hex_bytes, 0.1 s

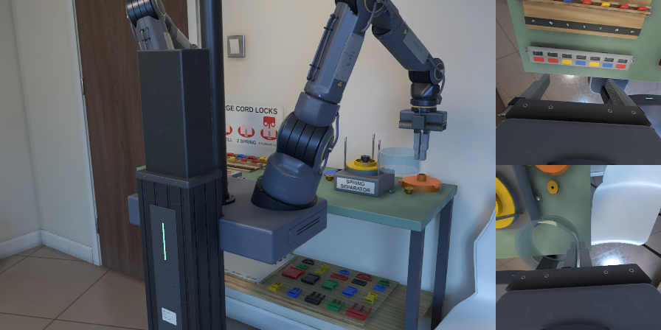R 459 294 1244, 0 100 0, 81 0 -58, 5. L -210 245 1686, 0 100 0, 81 0 -58, 110. Base. Camera 442, 0 24 97, 100 2 0

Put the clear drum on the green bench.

7E882A922800800800FFF800800800800800800000800800800
